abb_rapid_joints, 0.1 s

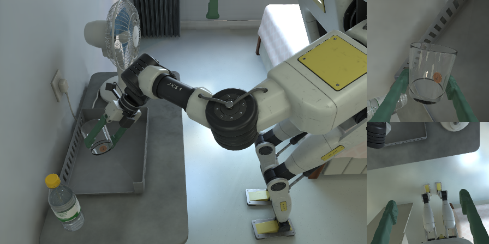R joints 167 0 -101 96 -73 48 -171, 433 23 470, 0 0 -100, 0 -100 0, 124. L joints 95 22 -75 74 -61 -54 62, 778 208 109, 61 15 -78, -65 -47 -60, 71. Torso joints 457. Camera 543 843 801, -3 -72 -69, -100 4 0
T_ROB_R: MoveAbsJ [166.6,-0.3,-100.7,95.5,-72.9,47.8,-171.5], vmax, fine, tool0;
T_ROB_R: g_MoveTo 124.0;
T_ROB_L: MoveAbsJ [94.8,22.1,-75.4,74.2,-60.7,-53.6,62.2], vmax, fine, tool0;
T_ROB_L: g_MoveTo 70.7;
Set_torso [457.1];

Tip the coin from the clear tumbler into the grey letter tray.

T_ROB_R: MoveAbsJ [166.5,-0.3,-100.7,95.6,-72.9,47.7,-171.4], vmax, fine, tool0;
T_ROB_L: MoveAbsJ [93.9,22.7,-81.2,77.1,-49.1,-55.5,56.3], vmax, fine, tool0;
T_ROB_L: g_MoveTo 60.8;
